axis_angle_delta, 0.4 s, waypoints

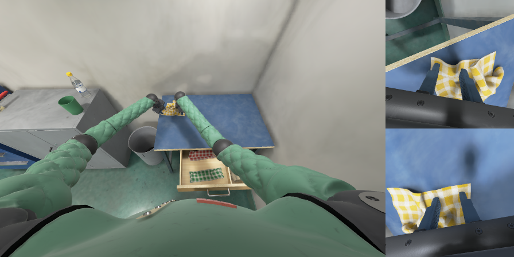R 922 54 820, 24 1 -97, -97 -2 -24, 36. L 934 218 824, 33 -20 -92, 79 -48 39, 38. Base. Camera 139 1 1655, 58 -3 -81, -5 -100 0

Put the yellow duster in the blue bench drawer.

right position: -0.6 -0.2 -0.2; rotation: -0.03 0.97 -0.23 1.2; gripper: 3.7
left position: -1.0 0.4 -0.2; rotation: 0.06 0.24 0.97 7.9; gripper: 3.8
base: 0.0 0.0 0.0
